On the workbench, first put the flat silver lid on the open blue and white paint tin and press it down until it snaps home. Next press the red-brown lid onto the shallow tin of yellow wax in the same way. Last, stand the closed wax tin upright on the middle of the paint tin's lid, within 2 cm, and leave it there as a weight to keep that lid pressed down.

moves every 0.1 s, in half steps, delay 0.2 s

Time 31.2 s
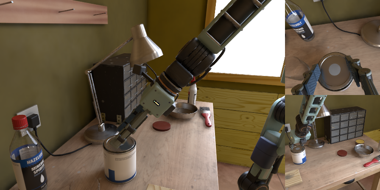C520 R491573366436577508512500599069e598457363

R581496521
R591502525500498498500
R593508534500496498500
R591512540500496500500
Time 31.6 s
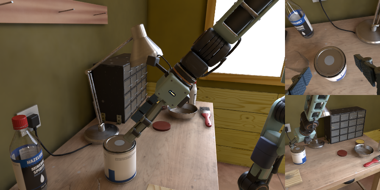C520 R502569368436577507510500599099e607452357

R588514547502496500500
R580516554502496500500
R571522566500496500500
R560524576500494498500
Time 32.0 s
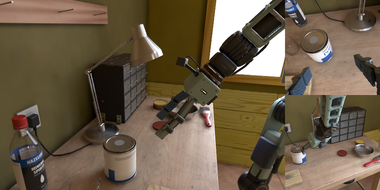C520 R522571377436577504507500600099e620453346

R543526582500494498500
R531530589500494498500
R515532594500494500500
R500532597500494500500
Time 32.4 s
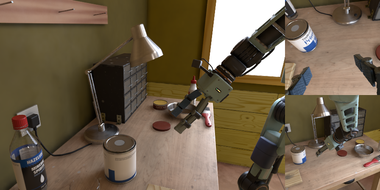C520 R535576393436577502503500600099e618461342

R486532595
R479534592500496498500
R475536589500494500500e423556564
R472538586e434562565
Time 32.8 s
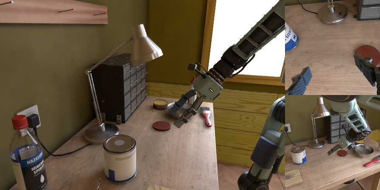C520 R535582413436577499498500600099e601472351

R469542579500496500500e442560565
R472544567e453554561
R481540545502496500500
R491534522
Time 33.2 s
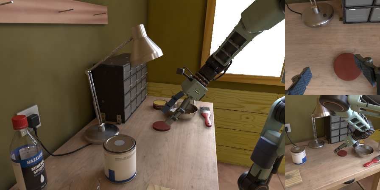C520 R529591432436577496495500600099e586485365

R496518507
hold
hold
hold
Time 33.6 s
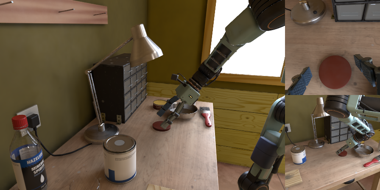C520 R526598438436577496493500600100e581492372

hold
R502506500498500500500
R504514499
R502518499
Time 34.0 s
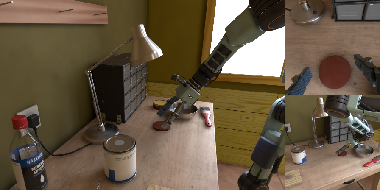C520 R526598438436577496493500600099e581492372

R500518500
hold
R502504500
hold
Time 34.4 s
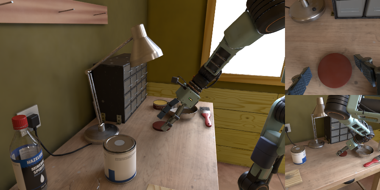C520 R527601438436577495493500600099e581494373

R500500500500500500473
hold
R500500500
hold
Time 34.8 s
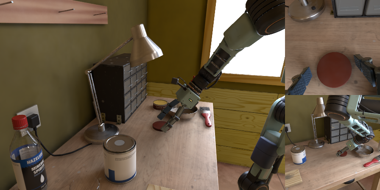C520 R527602438436577495493500600099e580494373

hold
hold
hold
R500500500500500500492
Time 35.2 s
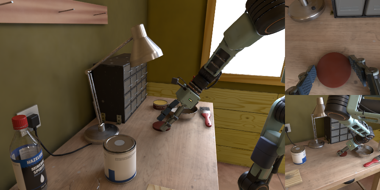C520 R527602438436577495493500600078e580494373

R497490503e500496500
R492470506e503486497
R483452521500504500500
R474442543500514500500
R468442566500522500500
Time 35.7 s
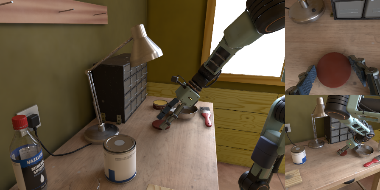C520 R526599439436577495493500600078e581493373

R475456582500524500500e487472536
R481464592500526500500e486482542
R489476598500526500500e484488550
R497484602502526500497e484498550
